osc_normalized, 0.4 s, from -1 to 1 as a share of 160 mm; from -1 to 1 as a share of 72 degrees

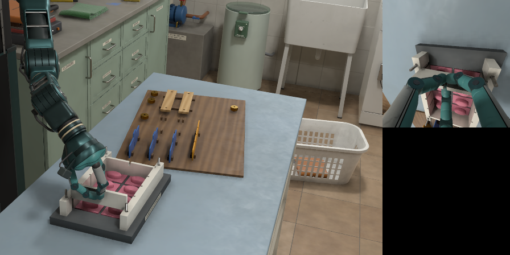R 521 -479 90, 26 11 -96, -86 49 -18, 3, tips 0 -7 151, 6 4 150, -14 8 153. Base. Camera 984 -1466 800, -22 87 -44, 96 28 8

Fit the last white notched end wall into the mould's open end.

[-0.005, 0.000, -0.170, 0.000, -0.007, 0.000, 1.00, 0.000, 0.000, 0.000, 0.000, 0.000, 0.000, 0.000, 0.000, 0.000, 0.000, 0.000, 0.000]
